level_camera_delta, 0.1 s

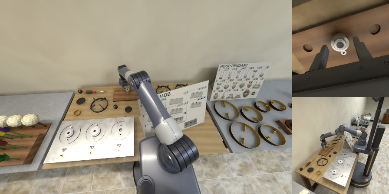R -182 721 632, 0 100 0, 100 0 8, 55. Base. Camera 778, 0 81 59, 100 0 0

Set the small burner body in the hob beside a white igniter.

R500513500 B500500500
